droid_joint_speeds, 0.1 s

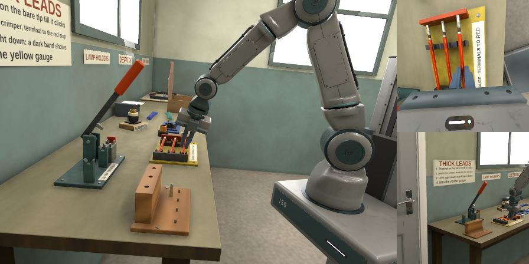R joints 37 18 0 120 -15 25 84, 425 -314 40, 17 -27 -95, -92 30 -25, 7. Torso joints 386. Base. Camera 668 482 312, -33 -91 -26, -94 32 10

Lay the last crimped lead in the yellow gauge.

[-0.02, 0.04, -0.02, 0.02, -0.02, -0.06, 0.03, 1.00, 0.000, 0.000, 0.000, 0.00]
